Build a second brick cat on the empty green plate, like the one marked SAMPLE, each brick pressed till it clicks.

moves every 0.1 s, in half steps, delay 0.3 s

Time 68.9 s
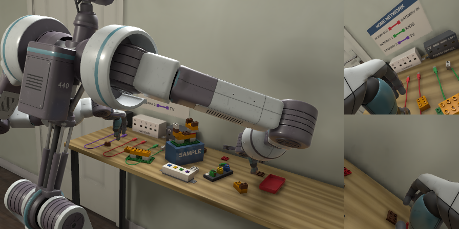C518 R605679630527593525552464578026t524527633i524592638m508554592e588581494 L442665679506597524477525406030t522467653i530417654m506415654e320634625

Rt500501500i500499499m500500501 L412478548506494500500t499505501e429398505
Rt500503500i500497499m500500498 L417480545504494499500e434394509
Rt500498501i500499500m500500499 L422482543503494499500e446394511
Ri500500499m500500501 L434486536500494500500e458404512
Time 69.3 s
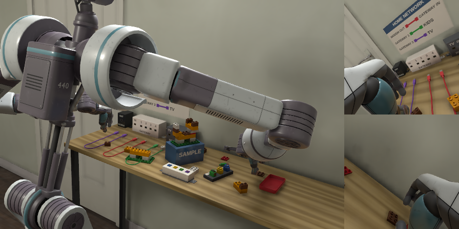C518 R606679631527593526551464578025t524527633i524591636m508554593e588582496 L423660690505595531481532407025t522463653i530419654m506417654e303616626

Rm500500502 L447486530500496500500
Rt500499500m500500501 L462492522
L474496515500498500500
L487496508
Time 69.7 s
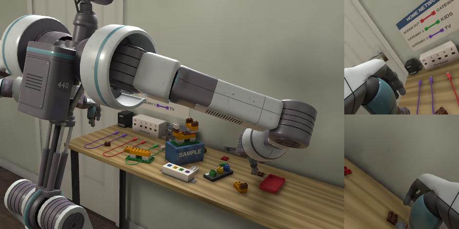C518 R606679631527593526551463578026t524526634i525590635m508554593e588582496 L408656698505594533485533407029t521467653i530417655m506417655e291594628

hold
hold
hold
R503504503496500505500
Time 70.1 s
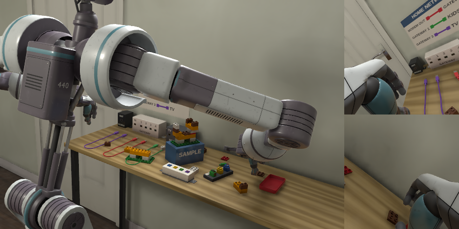C518 R606680631527593526551464578026t524526634i525591635m508554593e588582496 L403655701505594533486533407030t521467653i530417655m506417655e288584629

R506510508491500510500
R508514513487498515500
R512520516482498517500 L500502500
R513522519478498523500e512466556
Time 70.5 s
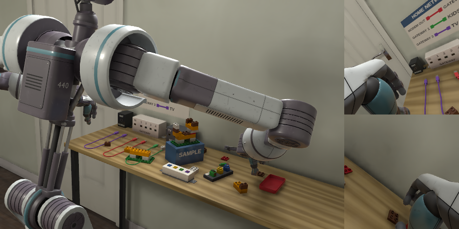C518 R606680631525594524552466579026t524526633i525591635m508554593e588581496 L403655701505594533486533407030t521467653i530417655m506417655e288584629

R515522519478498523500e511460566
R514518517481500521500
R512514514484500518500
R507518511488500513500
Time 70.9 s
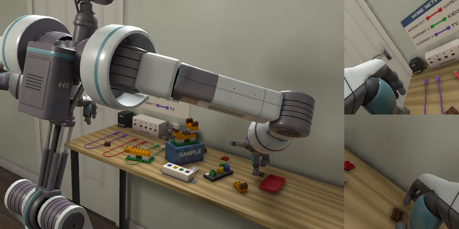C518 R608685634512599512554484583026t524526633i525591635m508554593e590577504 L403655701504594533486533407030t521467653i530417655m506417655e288584629

R504520508491500508500
R501522503
R502520501
R501514498
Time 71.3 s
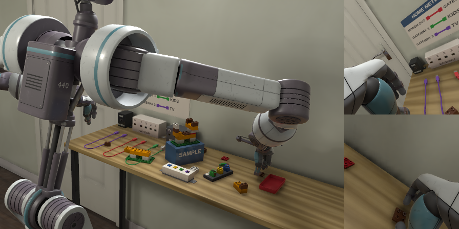C518 R610689636501600501554498584026t524526633i525591635m508554593e591571516 L403655701505594533486533407030t521467653i530417655m506417655e288584629

R501506498
hold
hold
Rt500502500i500499501
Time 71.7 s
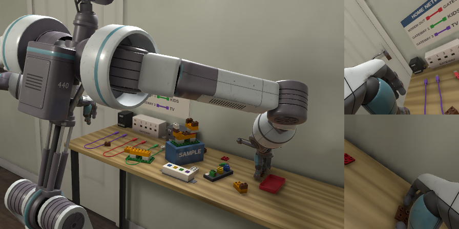C518 R610692637500600500554500584026t524526633i525591635m508554593e590573519 L403655701505594533486533407030t521467653i530417655m506417655e288584629

Rt500505500i500495501
hold
Rt500504500i501495500
Ri501495500
Ri501495500
Rt500502500i500495500 L500500500
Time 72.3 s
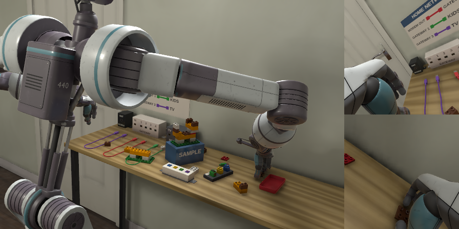C518 R610692637500600500554500584021t524530634i525587635m508554593e590573518 L403655701505594533486533407030t521467653i530417655m506417655e288584629

Rt500503499i500495500
Rt500503500i500495501
Rt500499500i500499500
Rt500501499i500498499m500500497
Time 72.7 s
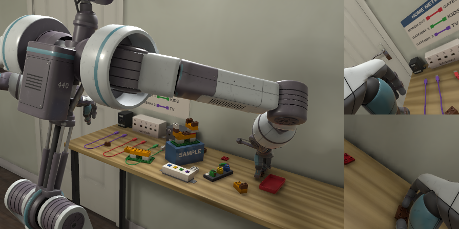C518 R610692637500600500554500584015t524532634i526581635m508554593e590573518 L403655701505594533486533407030t521467653i530417655m506417655e288584629

Rt500502498m500499496
Rt500504499i500497499m500499496
R500502500m500500496
Rm500500496
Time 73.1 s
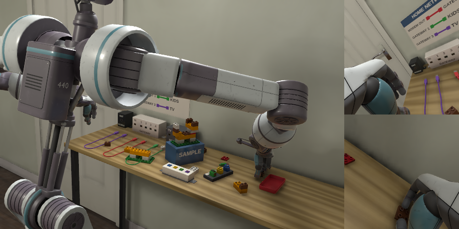C518 R610692637500600500554500584014t524532633i526580635m509554592e590573518 L403655701505594533486533407030t521467653i530417655m506417655e288584629

Rm500500496
Rm500500497
R500502500
R500492500m500501498
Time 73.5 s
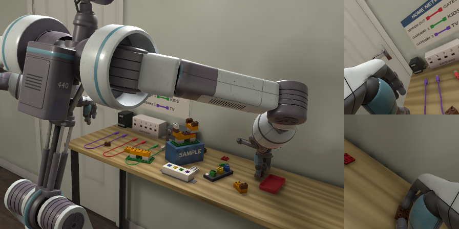C518 R610692636500600500554500584013t524534633i526580635m509554587e590573518 L403655701505594533486533407030t521467653i530417655m506417655e288584629

R500482500
R494474498i501495498m500501498
R484472491500498500500t500504498m500501498
R467476477e505482470
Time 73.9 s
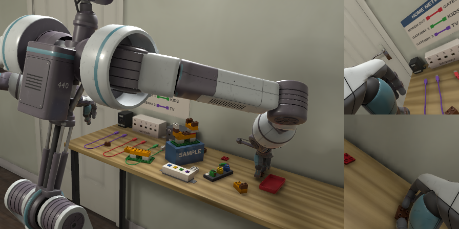C518 R610691636500600500554500584013t524534633i526580635m509554584e590573518 L403655701505594533486533407030t521467653i530417655m506417655e288584629

R449478463500498500500i501495498m500500498
R429478451499496502500
R418474441499496502500
R415472438500496500500e499488435
